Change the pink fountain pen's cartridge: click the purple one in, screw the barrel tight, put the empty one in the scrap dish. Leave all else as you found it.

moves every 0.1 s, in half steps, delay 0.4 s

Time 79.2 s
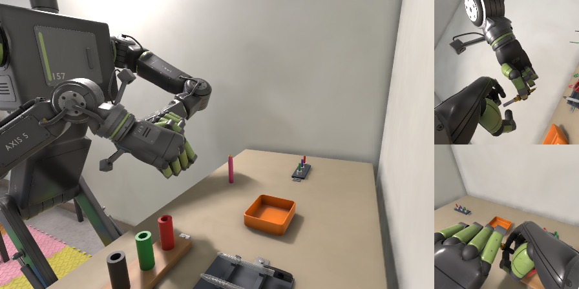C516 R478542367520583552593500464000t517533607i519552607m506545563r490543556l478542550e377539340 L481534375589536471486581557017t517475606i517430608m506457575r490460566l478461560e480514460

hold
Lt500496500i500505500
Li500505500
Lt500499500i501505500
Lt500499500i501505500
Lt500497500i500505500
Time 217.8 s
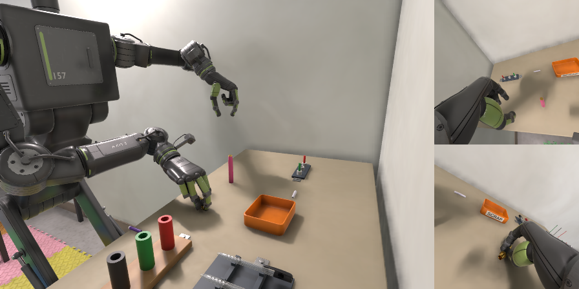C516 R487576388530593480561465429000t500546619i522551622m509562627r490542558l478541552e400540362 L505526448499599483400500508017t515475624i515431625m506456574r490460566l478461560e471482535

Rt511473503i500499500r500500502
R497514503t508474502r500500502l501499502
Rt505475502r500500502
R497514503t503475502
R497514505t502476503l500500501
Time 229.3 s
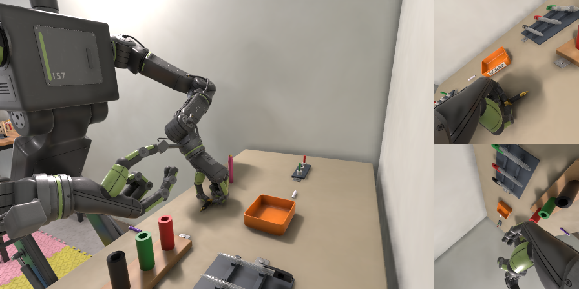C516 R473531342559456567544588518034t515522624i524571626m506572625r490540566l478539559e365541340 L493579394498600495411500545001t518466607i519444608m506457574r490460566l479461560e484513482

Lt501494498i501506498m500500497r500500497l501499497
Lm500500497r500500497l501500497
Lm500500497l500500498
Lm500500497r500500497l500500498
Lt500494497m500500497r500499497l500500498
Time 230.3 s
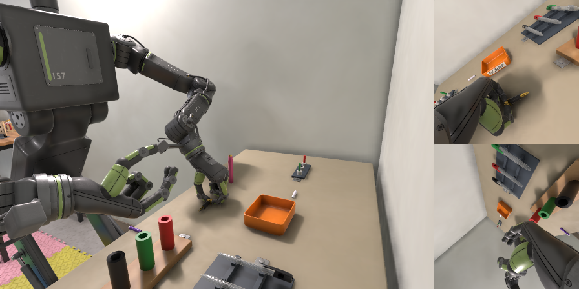C516 R474531343559456567544588518034t515522624i524571626m506572625r490540566l478539559e365541340 L493579395498600495411500545000t518465606i519445608m506456567r490460559l479460553e483513482

L498496500
L500490500
L500484502r500499499
L500478502
L500476502
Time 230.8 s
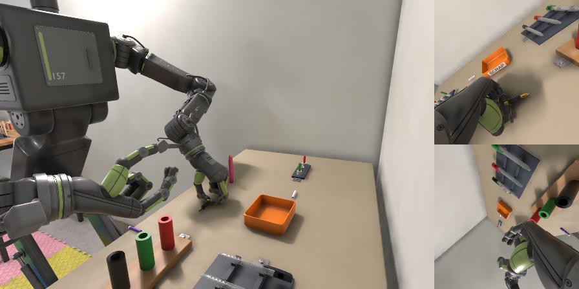C516 R474531342559456567544588518034t515522624i524571626m506572625r490540566l478539559e365541340 L493579394498600495411500545000t517465606i519445608m506455563r490459557l478459551e484513482

L500478502
L500484500
L498492500
hold
hold
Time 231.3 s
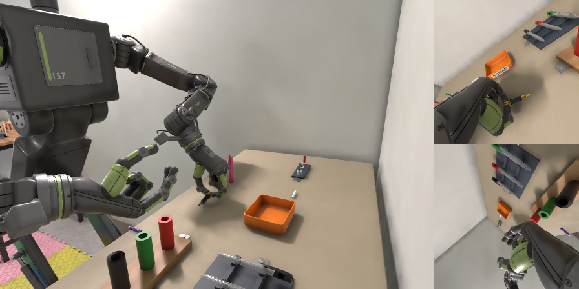C516 R474531343559456567544588518034t515522624i524571626m506572625r490540566l478539559e365541340 L493573394498600495411500545000t517465606i519445608m506455563r490458556l478459551e485511483

hold
Rt501503500i500497500m500499500 L500492500499502496500
Rt501509499i500494499m500496499r500500498l501500499 L501480496496506491500
Rt500504499i500496499m500498499r500501500l501500500 L502464491493508485500e511478502
Rt500499500i500501499m500499500r500500501 L503450487492512479500
Ri500503500 L503440483491514475500
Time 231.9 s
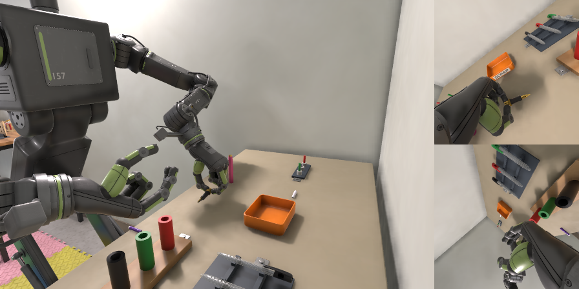C516 R474531342559456567544588518034t515522624i524571626m506572625r490540566l478539559e365541340 L493572394498600495411500545000t517465606i519445608m506455563r490458556l478459551e485510483

R499502504 L502438479490514473500
R504504511 L503440477490514473500t502495498r500499500
R508508521 L501442475490514473500e510474490
R515510532 L502442471490514471500e509476486
R519512539 L502444469491514469500e508478482
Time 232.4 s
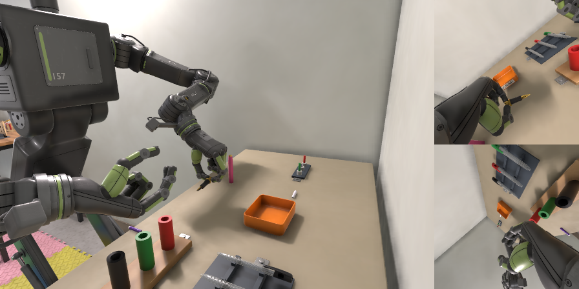C516 R474531343559456567545588518029t515525624i524569625m506569625r490540566l479539559e365541340 L494559390514598488417518553000t517465606i519445608m506455563r490458556l478459551e487506483

R521512542 L499446467493514469500e508478478
R522514544 L498446464493514469500e507478474
R521514542 L498450462493514469500e504480472
R519514539 L498456464496512470500e504480472
R514510530 L500468471497508476500
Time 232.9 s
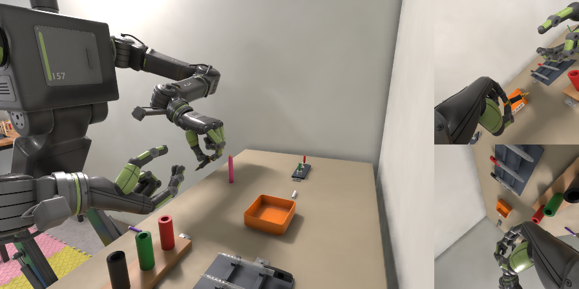C516 R477533350560456567544588518030t515525624i524569625m506569625r490540566l479539559e367543344 L496542382537590477433543561000t519465606i519445608m506455563r490457556l478459551e489501479

R508508521 L498480482497506484500
hold
R501502504 L500498498
hold
hold
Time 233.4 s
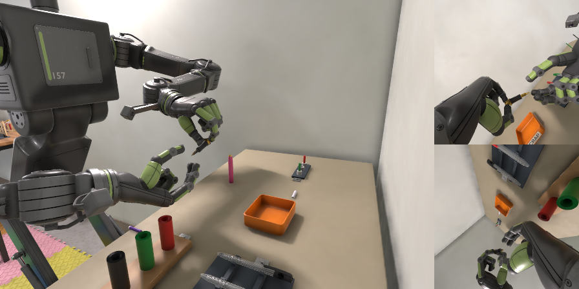C516 R482536359559456567544588518030t515525624i524569625m506569625r490540566l479539559e370545348 L496530372556577470453560565000t519465606i519445608m506455563r490457556l478459551e489498473

L498502502
hold
R498500500
hold
R498500500
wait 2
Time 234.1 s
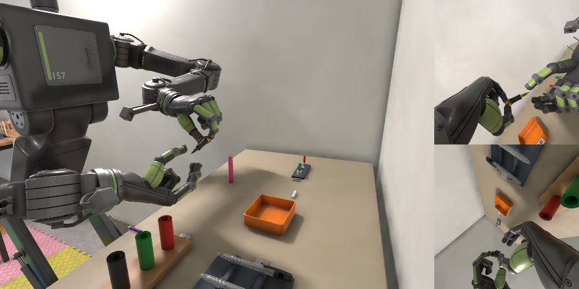C516 R483536360560456567544588518030t515525624i524569625m506569625r490540566l479539559e370545348 L497529372557576468455561565000t519465606i519445608m506455563r490457556l478459551e489498473

R500498502498500500500t500504500i500496500m500496500
R503496503497500503500t500508498i500497499m500497499r500500499
R507490505493498504500t500503500i500497500m500497500r500500499
R510484508493498506500t501510497i499496499m500495498l500500499
R513484512493500506500t500498501i500499501m500499501r500500501l500500501
R513486514495500503500t501508498i500496499m500496499r500500499l500500499
R514490516t499494502i501502501m500502501r500500501l500500501
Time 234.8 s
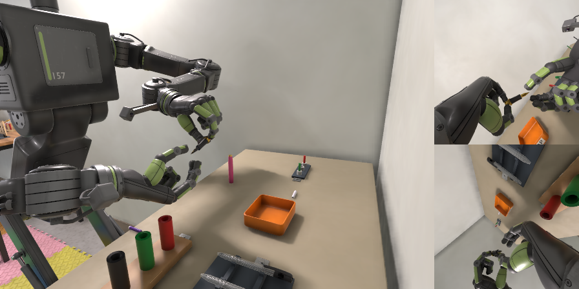C516 R484535360560459569543589516021t515530623i524566624m506566624r490540566l479539559e371544347 L496529372557576468455561565000t519465606i519445608m506455563r490457556l478459551e489498473

R514492517t499496502i500501501
R512492518t499494502i500502501
R512492516
R509496512 Lt499495498i501506496
R506498509
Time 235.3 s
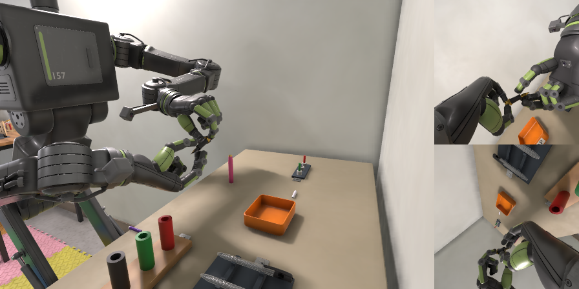C516 R487531363561463571540591513017t515532623i524564625m506564624r490540566l479539559e374543345 L497529372557576468455561565000t519465606i519445608m506455563r490457556l478459551e489498473

hold
hold
hold
R498502502t500506500i500495500m500496501
R499502504
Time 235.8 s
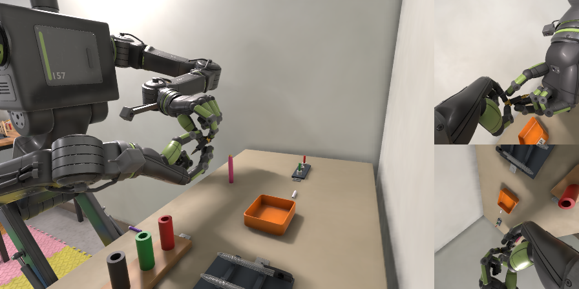C516 R490530366561463571540591513022t515528625i524565625m506565625r490540567l479539560e376542346 L497529372557576468455561565000t517465606i519445607m506455563r490457556l478459551e489498473

Rt500506500i500494500m500495500
Rt500505500i500494500m500494500
Rt500505500i500494500m500494500 Lt502494498i501505498
Rt500505500i500494500m500494500
Rt500501499i500494499m500499499
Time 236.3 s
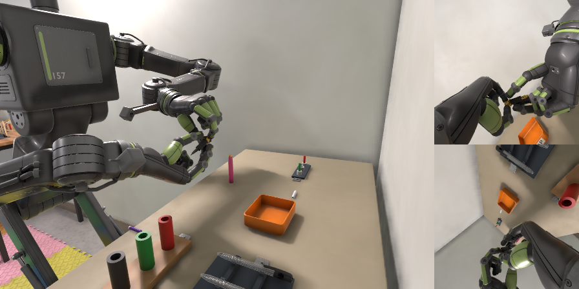C516 R490530367561463570540591513012t515534625i524560626m506561626r490540567l479539560e376543346 L497529372557576468455561565000t517465606i519445607m506455563r490457556l478459551e489498473

Rt500505498i500498499m500497498r500500499l500500499
Rt501510496i499498498m500496497r500500497l500500497
Rt501509497i499499499m500496498l501500497
Ri499498499r500500497
Rt500507498i499497499m500495498r500500497l501501498
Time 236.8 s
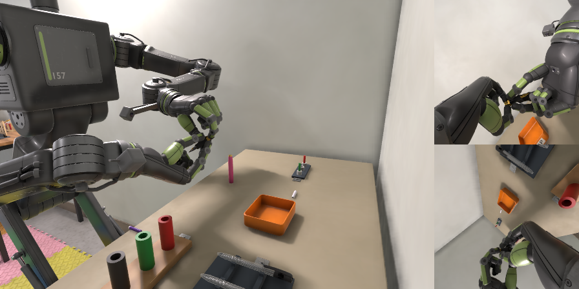C516 R490530366561463570540591513005t515536625i524553626m506557626r490540566l479539560e376543346 L497529372557576468455561565000t518465607i519445607m506455563r490457556l478459551e489498473

Rr500500497l500500498
hold
Rr500500497l500500498 Lt501496498i501504498
Lt500499499i500501499
L501502504t500501500i500499500
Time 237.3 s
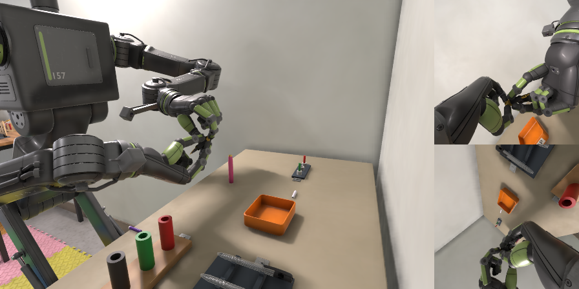C516 R490530367561463571540591513004t515538624i524555625m506558626r490540562l479540556e376543346 L497529372557576468455561565000t518465607i519445607m506455563r490457556l478459551e489498473

Rr500501499l500501499 Lt500503501i499497500
L501500504t500505501i499495500
Lt500509501i499490500m500501505r500502503l500500503
Rr499501499l500501499 L501500504t500504499i499492500m500502507r500503504l500501503
L504498507t500501499m500502508r500502506l501502506
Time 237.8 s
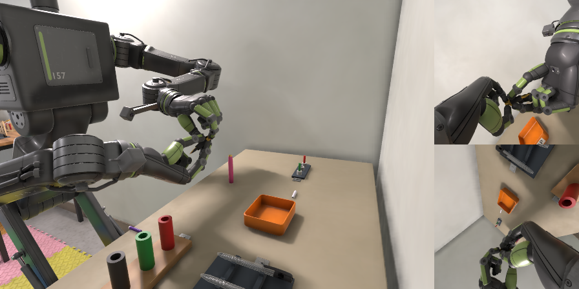C516 R490530367561463571540591513004t515538624i524555625m507558626r490540559l479540554e376543346 L497529372557576468455561565003t518467607i519443608m506455563r490457556l478459551e489498473

L509494512i500499500m500500506r500500504
L512492520502502500500m500499504r500500503l500500503
L510492527504504501500m500499503r500500502l500500502
L492500530511510504500r500500502l500500502
L472510531520518508500r500500502e511462530
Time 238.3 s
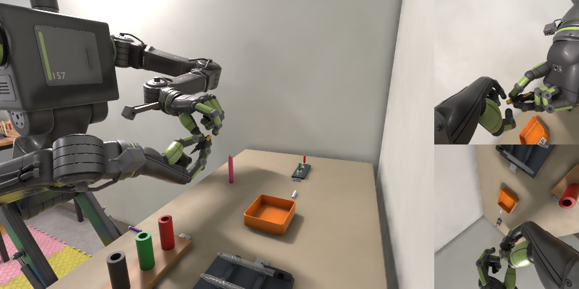C516 R490530366561463570540591513004t515538624i524555625m507558626r490541558l478542552e376543346 L498529373557576468454561565012t518473607i517434607m506457571r490460562l479461557e490498475

L453522528527528511500r500500502e510456527
L440532527532534514500e508454521
R500500500 L437536522532536516500
R500498500502500498500 L438538515530536516500
R500488498507500494500 L440540509528538517500
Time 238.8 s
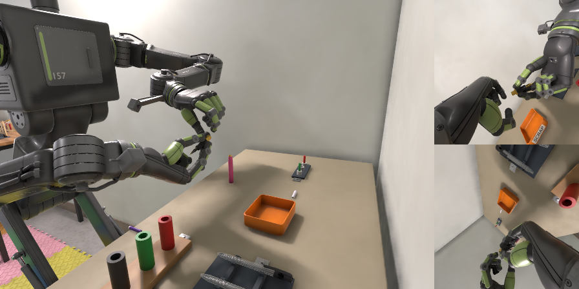C516 R490530367561463570540591513004t515538624i524555625m507558626r490541558l478542552e376543346 L494530381549583473461549578012t518472607i518434608m506457574r490460565l478461559e492491483

R499478494514502491500 L441544502527540519500
R501468494519502486500 L442546496525540519500
R503460493523502483500 L443548490525540519500
R502458491524504480500 L445550483523540522500
R502460491524504480500 L448550478519540523500e498452431
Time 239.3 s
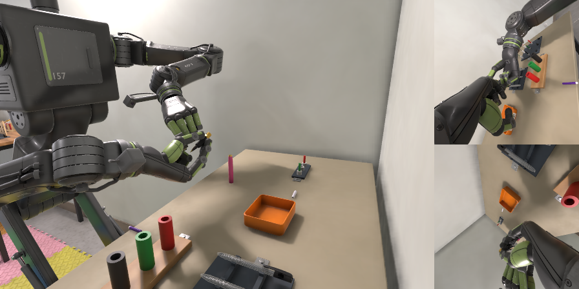C516 R490527366560457568544588517004t515538624i524555625m507558626r490541558l478542552e377543347 L477541385527595484487520597012t518472607i518434608m506457574r490460566l478461559e493484483

R500462492523502483500e511504514 L452550475515538523500e490456424
R501464494521502485500e516504519 L459548472513534522500e487484429
R501464494519504486500e517504521 L462548465510532520500e486532444
R501464496521504483500e515500511 L461548461510534520500e483578459
R503460493521502483500e513498501 L462544467508532521500e481588467
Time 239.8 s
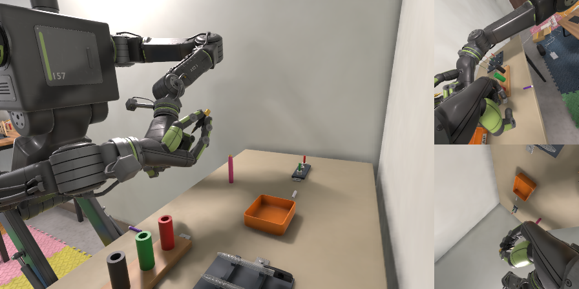C516 R490515363552435555558574534004t515538624i524555625m507558626r490541558l478542552e379546353 L462554380505600498522501597012t518472607i518434608m506457574r490460566l478461559e492475467

R503462493521502483500e515496501 L471534478506524517500e480564474
R501466496519502484500e513496501 L483520485502514510500
R500474498516502488500e510496498 L491508494
R500486500509502494500e507498496 L496504501
R500494502503500497500
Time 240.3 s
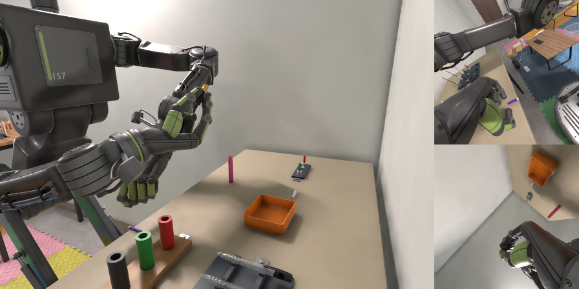C516 R491504360543418539569557545004t515538624i524555625m507558626r490541558l478542552e382546357 L452566371487599508548499587012t518472607i518434608m506457574r490460566l478461559e487492455

R500500502
hold
hold
L500508498t500498499i500501499
L501514494t500496499i500504499m500500498r500500498l501500499
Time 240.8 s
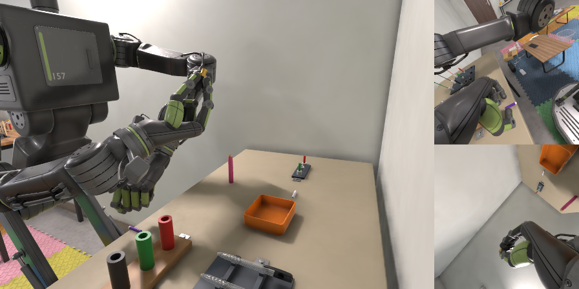C516 R491500359538413532572550549004t515538624i524555625m507558626r490541558l478542552e383546358 L451567370486599509551500586012t518472607i518434608m506457574r490460566l478461559e486494454

L501524487t500498499i500501500m499500500r500501500l501500500
L502532481t500497499i500503499m500500498r500500499l500500499
L501536485t500502501i500499501m500500501r500500501l500500501
L502534491
L501530496
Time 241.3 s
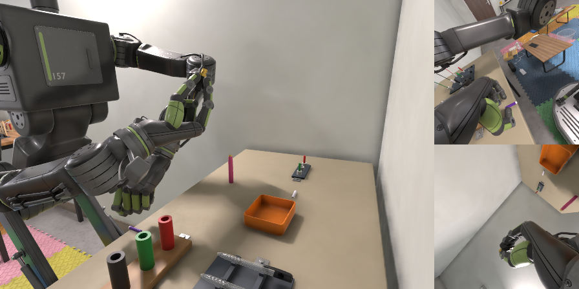C516 R491500359538413532572550549004t515538624i524555625m507558626r490541558l478542552e383546358 L452569369486599509551500586008t518470606i518436607m506457573r490460565l479461559e485496452

L500524500
L498518502
L498514502
L498510500
L500506500
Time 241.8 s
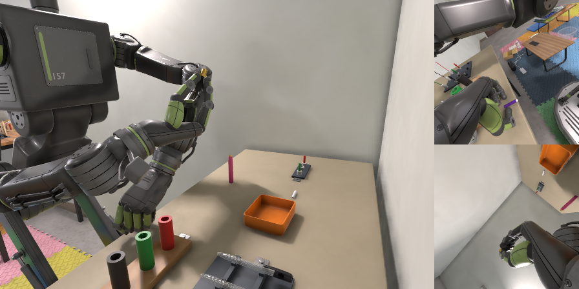C516 R491500359538413532572550549004t515538624i524555625m507558626r490541558l478542552e383546358 L452577366485599509551500586010t518471607i518435608m506457574r490460566l479461560e481503450

hold
Lt499500500
hold
hold
L498506502
L498508502
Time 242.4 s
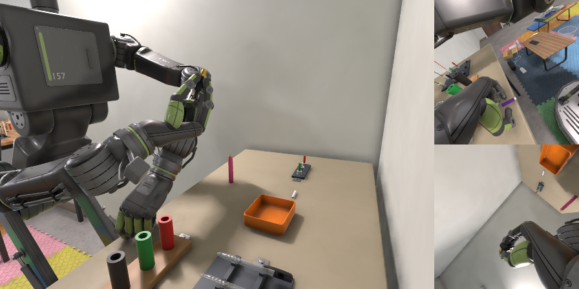C516 R491500359538413532572550549004t515538624i524555625m507558626r490541558l478542552e383546358 L452579366486599509551500586010t517471606i518435608m506457574r490460566l479461560e481504449

Rt500506498m499494497r500501500
hold
hold
L498504498
L497502497i499499500
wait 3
Lt500495500i501505500
